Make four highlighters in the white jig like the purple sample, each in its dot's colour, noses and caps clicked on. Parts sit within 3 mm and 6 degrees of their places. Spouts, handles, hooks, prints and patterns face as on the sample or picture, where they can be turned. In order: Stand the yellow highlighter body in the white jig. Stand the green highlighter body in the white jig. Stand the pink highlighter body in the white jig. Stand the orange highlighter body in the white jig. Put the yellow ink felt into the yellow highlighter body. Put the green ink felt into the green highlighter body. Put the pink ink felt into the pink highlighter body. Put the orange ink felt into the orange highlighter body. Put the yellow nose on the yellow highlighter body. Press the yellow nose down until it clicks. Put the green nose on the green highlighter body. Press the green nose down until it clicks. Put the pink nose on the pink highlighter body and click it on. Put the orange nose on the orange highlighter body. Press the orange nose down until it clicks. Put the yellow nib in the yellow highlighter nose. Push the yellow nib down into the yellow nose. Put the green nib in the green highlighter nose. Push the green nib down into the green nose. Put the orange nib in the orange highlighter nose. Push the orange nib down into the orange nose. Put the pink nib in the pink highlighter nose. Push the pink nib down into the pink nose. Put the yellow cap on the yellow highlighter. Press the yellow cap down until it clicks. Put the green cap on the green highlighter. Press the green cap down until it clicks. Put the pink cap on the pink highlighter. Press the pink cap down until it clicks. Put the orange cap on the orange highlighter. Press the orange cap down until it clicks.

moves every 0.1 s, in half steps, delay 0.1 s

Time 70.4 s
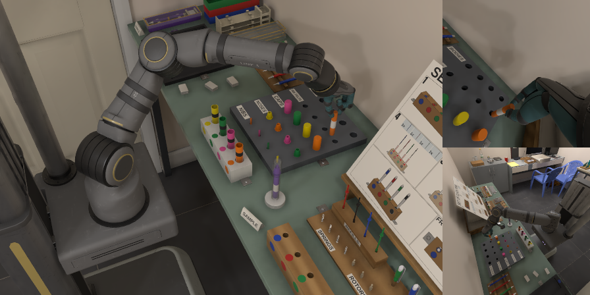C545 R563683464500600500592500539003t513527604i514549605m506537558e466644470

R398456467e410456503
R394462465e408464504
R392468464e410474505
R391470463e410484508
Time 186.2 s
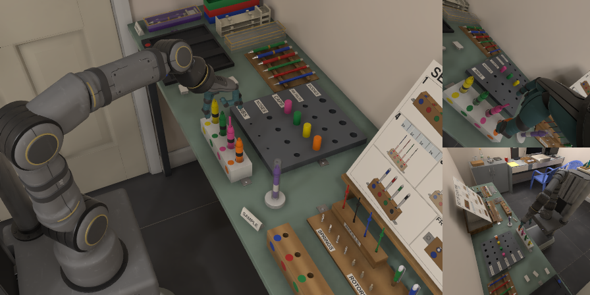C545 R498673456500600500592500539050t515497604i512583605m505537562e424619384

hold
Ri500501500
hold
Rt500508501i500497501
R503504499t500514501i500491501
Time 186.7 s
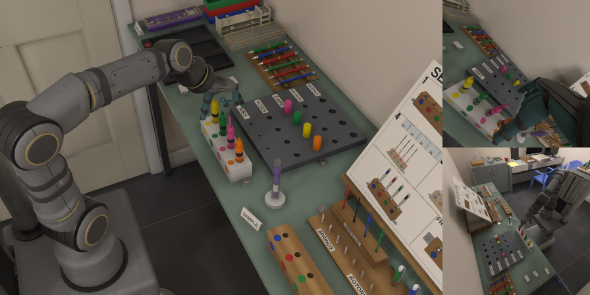C545 R498673456500600500592500539060t513490603i513589604m505537562e424619384

R503506499t500515501i500489501
Rt500512500i500488500
Rt500512500i500488500
Rt500514500i500487500
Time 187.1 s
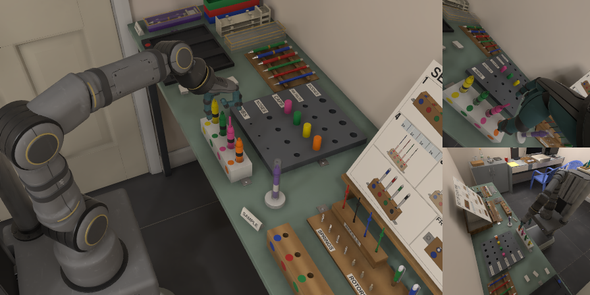C545 R498674456500600500592500539038t513506605i513576605m505537562e424619384

Rt500507500i500487500
Rt500503500i500490500
Rt500501500i500495500
Rt500502500i500497500
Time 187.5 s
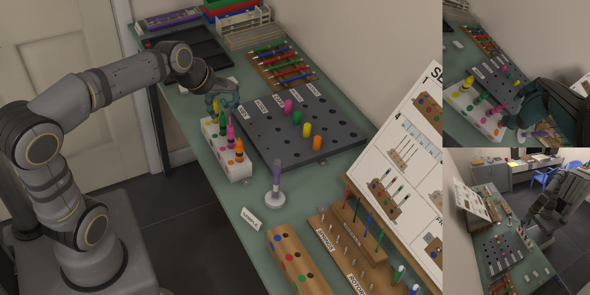C545 R498674456500600500592500539021t513515605i513562605m505537562e424619384

Rt500503500
Ri500497500
R501502498t500502500i500499500
R497506496t500504499i500497499
R494512495t500501500i500501500
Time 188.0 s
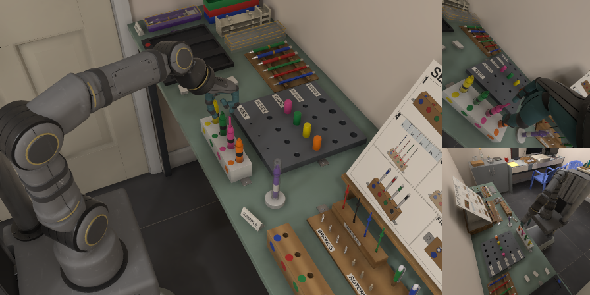C545 R498674455500600500592500539017t513518605i513559605m505537562e424619384

R495516497
R498516499
R504512502
R506512501
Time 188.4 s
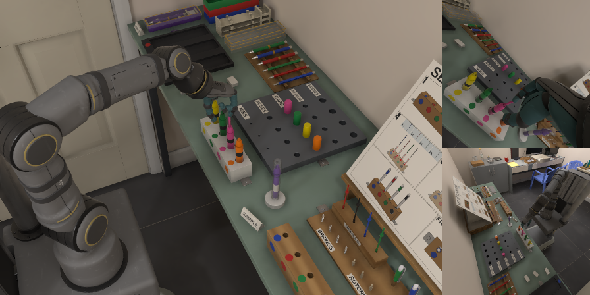C545 R497676455500600500592500540017t513519605i513559605m505537562e423619383

R506518501
R503524499
R501528498
R499530497
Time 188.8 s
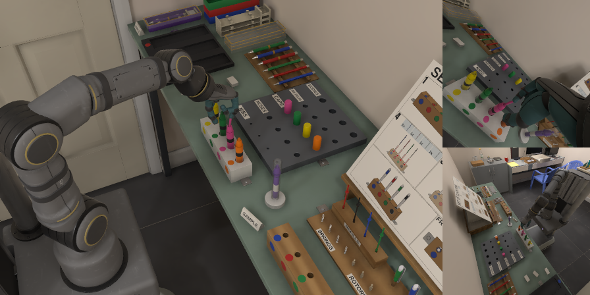C545 R498678455501600500592499539016t513519605i513559605m505537562e424619384

R500532500i499501501
R500530500
hold
Ri500502501
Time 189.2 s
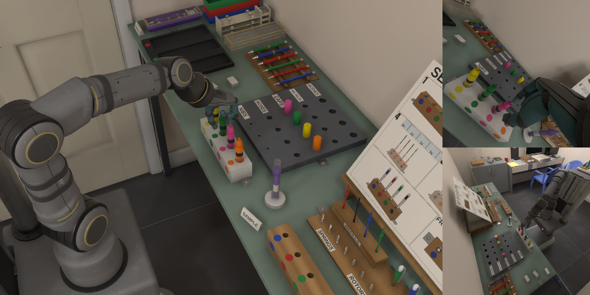C545 R497682455501600500592499540016t513519605i512559605m505537562e424619384

R501510498
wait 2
R503504499t500501500
R504496500
R522482505
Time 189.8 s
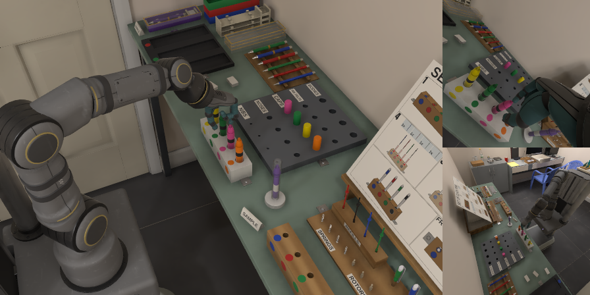C545 R497682455501600501592499540016t513519605i513559606m506537562e424619384

R544470511
R575478521i500499500
R592496527
R580508524i500499499
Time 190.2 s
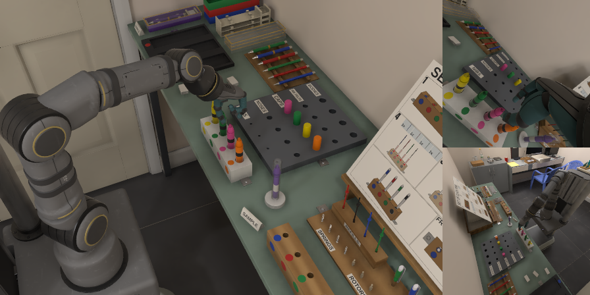C545 R504679457500600500592500540016t513520605i513560606m506537562e427619389

R553510514
R534506509e526504516
R528506508
R529506506
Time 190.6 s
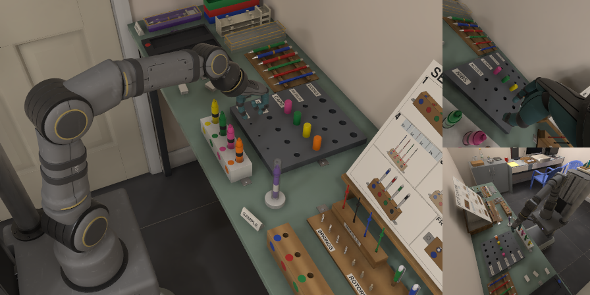C545 R515680461500600499592500540016t513520605i513559605m506537562e433620398

R528506508
R526506507
R526506507
R530508507
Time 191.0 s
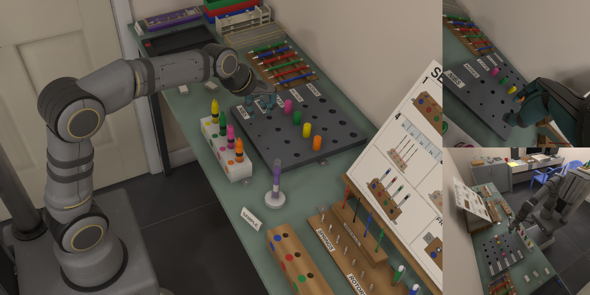C545 R520681462500600500592500540016t513520605i513559605m506537562e438621400

R555516515e552518518
R584526525e583532523
R603538531e605548523
R605546532e608562522
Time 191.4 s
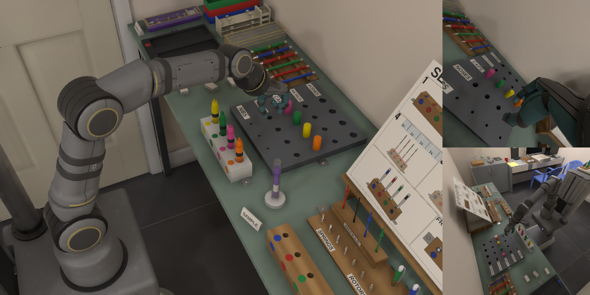C545 R529684465500600499592500540016t513520605i513559605m506537562e447624404

R597560530e602570517
R582572524e588572512
R553570514e563554505
R524560506e535532498
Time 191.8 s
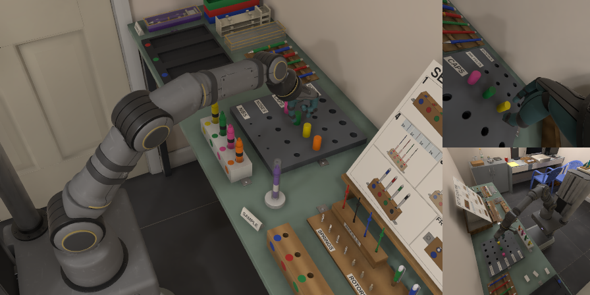C545 R547694471499600499592501539016t513520605i513559605m506537562e466636407

R506536501
hold
hold
hold
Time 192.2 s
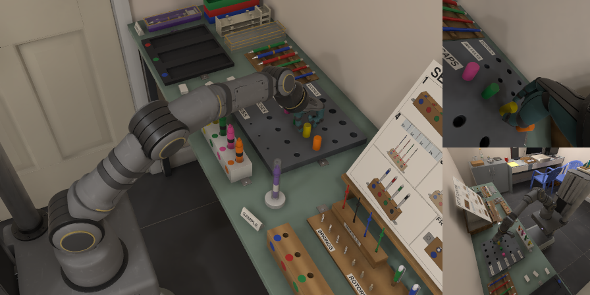C545 R550702471500600500592500539016t513520605i513559605m506537562e470641407

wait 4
R498498499
hold
hold
hold
Rt499503500i500498500
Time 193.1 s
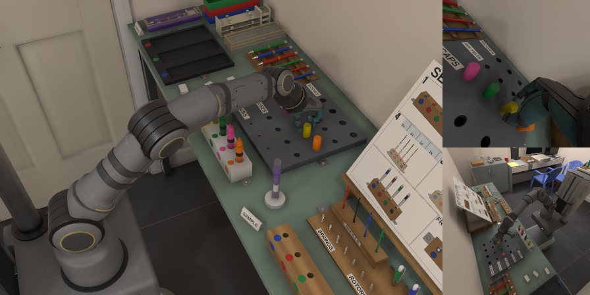C545 R550702471500600500592500539016t513520605i513559605m506537562e470640407

Rt499506500i500496500
Ri500496500
Rt500505500i500496500
Rt500505500i500496500
Rt500505500i500496500
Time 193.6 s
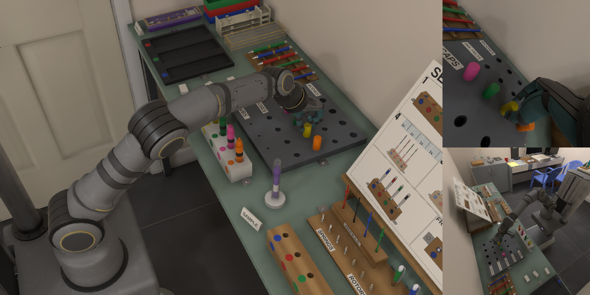C545 R550702471500600500592500539009t512525605i513556605m506537562e470640407

Rt500503499i500497499
Rt501504499i501496499m500500498
R498496499t501506498i501494498m500500497
R484474501i501494499e493488487
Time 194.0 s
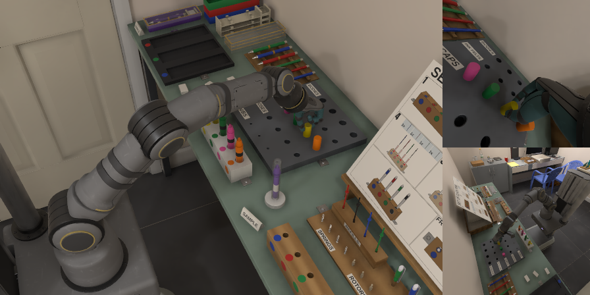C545 R550702471500600500592500539007t512526605i513555605m506537562e470640407

R466448505m500500497
R437434508
R413436511
R396442514
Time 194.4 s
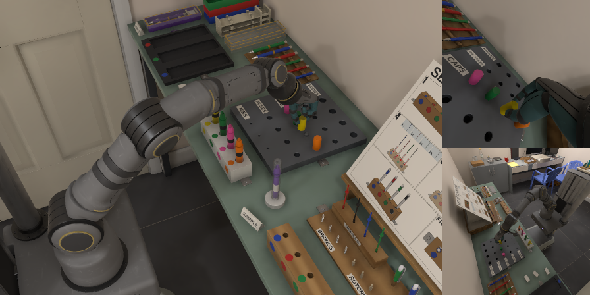C545 R545695472500600500592500539006t513527605i513555606m506537558e466636405

R391446515
R391448515
R391450515
R389454514
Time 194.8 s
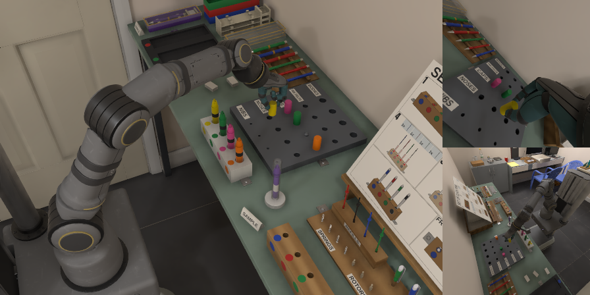C545 R525685475501600500592499539006t513527605i513555606m506537558e453627402

R389456514
R386460515
R391466515
R415482512
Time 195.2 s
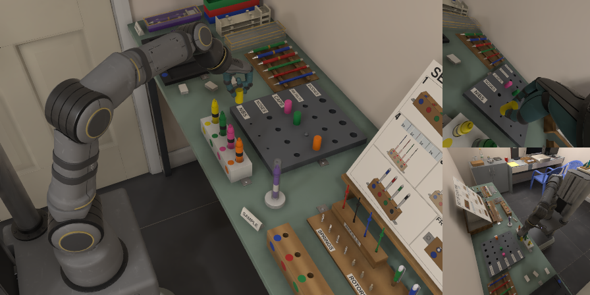C545 R504677478501600500592499539006t513527605i513555606m506537558e439621399

R444500507
R476506503
hold
hold
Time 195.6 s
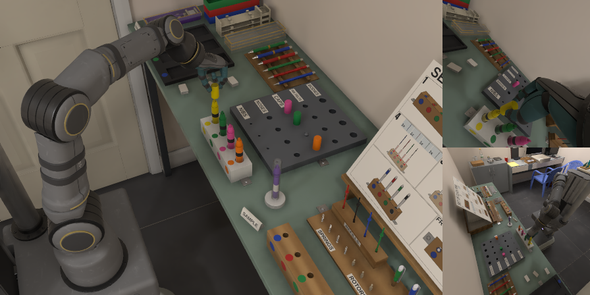C545 R492675480500600500592500539006t513527605i513555606m506537558e432620398

Rt499505499
hold
hold
R501500498
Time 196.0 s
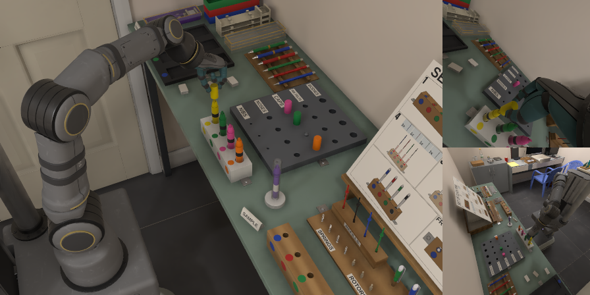C545 R492675480500600500592500540006t512527605i513555606m506537558e432620398

R501504498
R500510500
R500518500
R500528500
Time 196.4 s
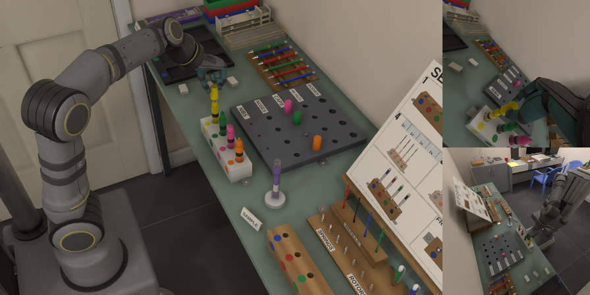C545 R492676480500600500592500539006t512527605i513554606m506537558e432620398

R501532498
R501530498
R501520498
R501510498
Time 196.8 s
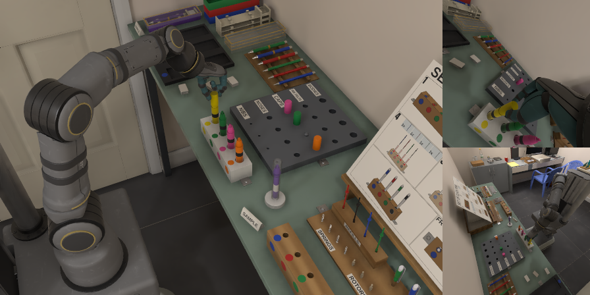C545 R491682480500600500592500539006t512527605i513554606m506537558e433620399

hold
hold
hold
hold
R502498501t501504499i501496499
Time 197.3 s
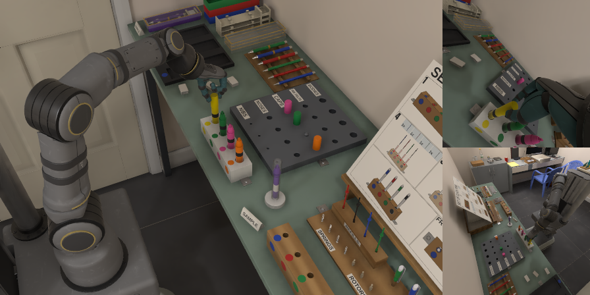C545 R491683480500600500592500539006t512527605i513554606m506537558e433620399

Rt500501500i500499500
R503496499t500499500i500501500
R501494498t500499500i500501500
R501480498t500498500i500502500
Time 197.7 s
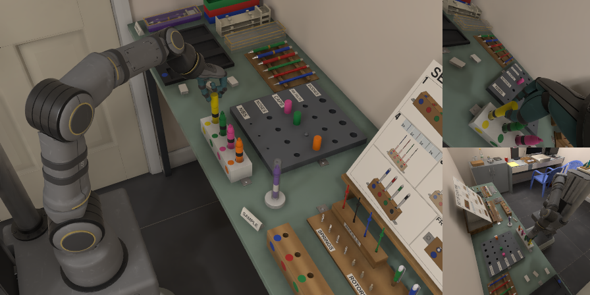C545 R491683480500600500592500540008t512526605i513555606m506537558e433620399

R499470497t500497500i500503500
R484474492t500493500i500505500m500500501
R469488486t500495500i500503500m500500502
R471504487i500501500m500500504
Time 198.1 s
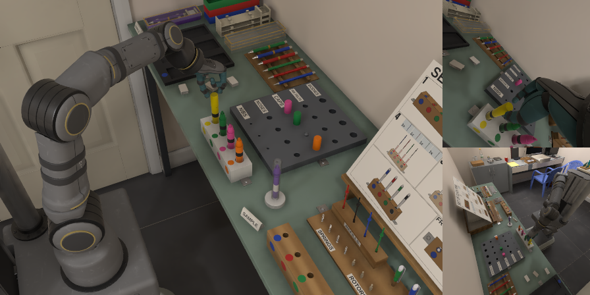C545 R491679480500600500592500540012t512523605i513558606m506537558e431620398

R484512492
R497516496
R501522498m500500501
R501524498
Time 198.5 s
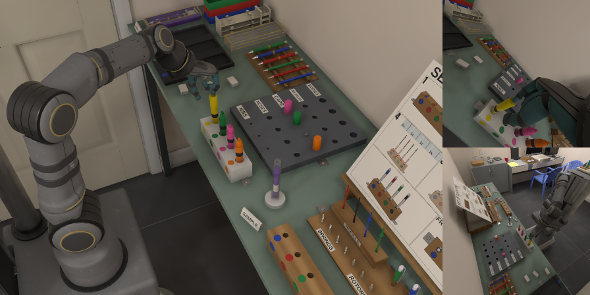C545 R487679478501600500592499540016t512519605i513559605m506537561e427619397

R501526498t501500499
R501526498498500504500i499501500m500500501
hold
Ri499502501
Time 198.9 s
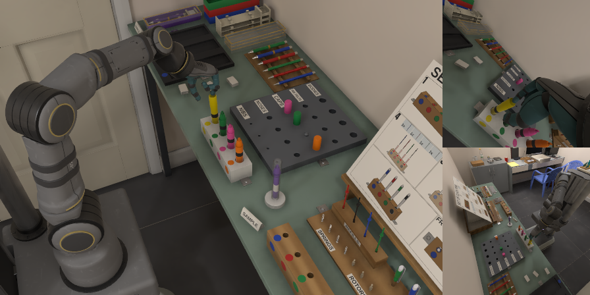C545 R487680478502600502592497540015t513520604i513558605m506536562e427619397

R502524496
Ri500504502
hold
Ri500505502
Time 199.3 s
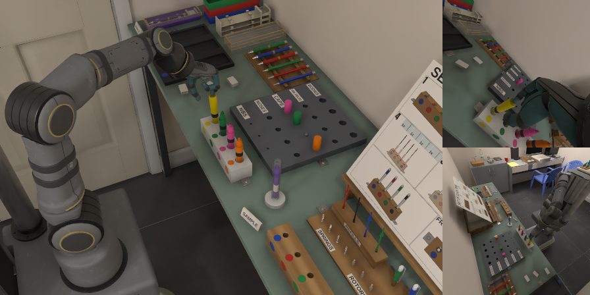C545 R487680478502600502592497540014t513520604i513556604m506536562e427619397

R501522498i500506502
R501510498
R504496497i499506502
R519474498
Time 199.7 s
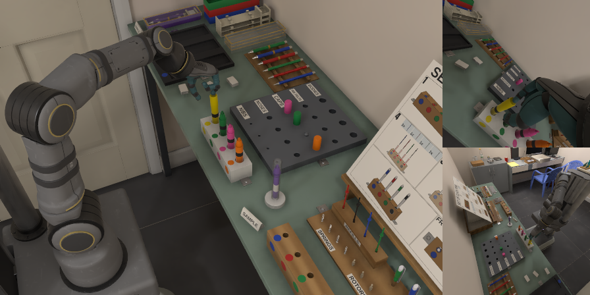C545 R487679478502600502592497540016t513520604i513559605m506536562e427619397

R542458502
R580468506i500498500
R611492508i501496499
R629518508
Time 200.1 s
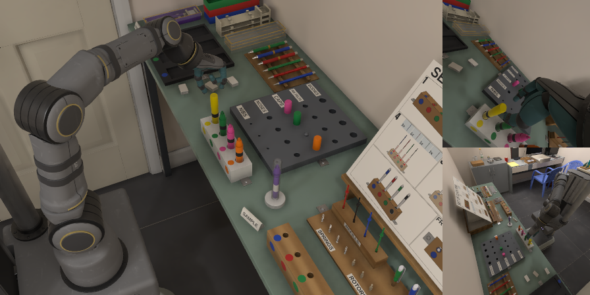C545 R493674479500600500592500540018t513520604i512563607m506536562e431620398

R632532510
R630544511
R628550510
R623556510
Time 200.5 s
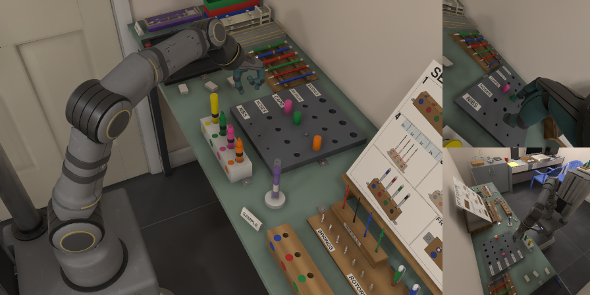C545 R517679481499600500592501540016t513519604i513559606m506536562e450626403

R619564510
R606576508
R589584506
R556578504
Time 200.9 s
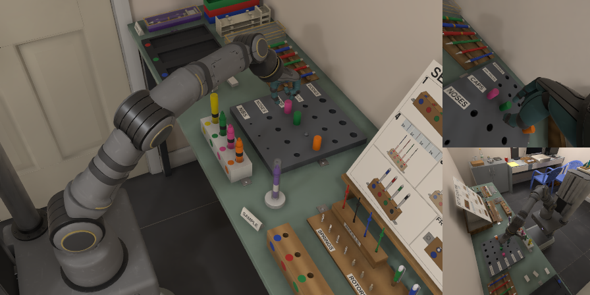C545 R538690482499600500592501539016t513519604i513559606m506536562e466637409

R525562504
R504534500
R498514499
hold
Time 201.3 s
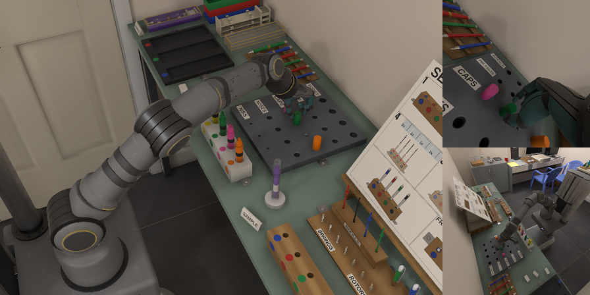C545 R545702483500600500592500540016t513519604i513559606m506536562e471644411

hold
hold
Rt500502501i500496500
Rt500503501i500495500
Rt500504500i500494500
